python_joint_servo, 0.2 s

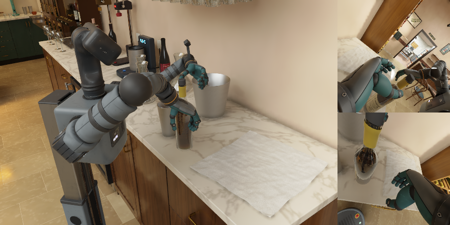R joints 130 4 -101 113 -88 57 -95, 318 136 184, -10 4 -99, 86 50 -7, 48, tips 15 15 125, 21 78 126, 4 78 126, -12 79 122, -27 81 110. L joints -1 67 40 82 143 -98 24, 317 341 295, -28 -94 -18, -96 28 0, 70, tips 15 -4 125, 21 -89 126, 4 -90 125, -12 -90 122, -27 -92 108. Torso joints 778. Camera 510 -784 716, -23 86 -45, 97 23 -6
right.servo_j([2.278, 0.070, -1.768, 1.964, -1.541, 0.994, -1.652])
right.gripper.move(0.048)
right.move_thumb(0.015, 0.015, 0.125)
right.move_index(0.021, 0.078, 0.126)
right.move_middle(0.004, 0.078, 0.126)
right.move_ring(-0.012, 0.079, 0.122)
right.move_little(-0.027, 0.081, 0.110)
left.servo_j([-0.019, 1.174, 0.693, 1.425, 2.489, -1.717, 0.416])
left.gripper.move(0.070)
left.move_thumb(0.015, -0.004, 0.125)
left.move_index(0.021, -0.089, 0.126)
left.move_middle(0.004, -0.090, 0.125)
left.move_ring(-0.012, -0.090, 0.122)
left.move_little(-0.027, -0.092, 0.108)
torso.move(0.778)

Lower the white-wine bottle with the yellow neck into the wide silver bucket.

right.servo_j([2.278, 0.069, -1.767, 1.963, -1.540, 0.995, -1.651])
right.move_thumb(0.015, 0.016, 0.125)
right.move_little(-0.027, 0.080, 0.109)
left.servo_j([-0.019, 1.173, 0.693, 1.431, 2.489, -1.714, 0.419])
left.move_little(-0.027, -0.091, 0.108)
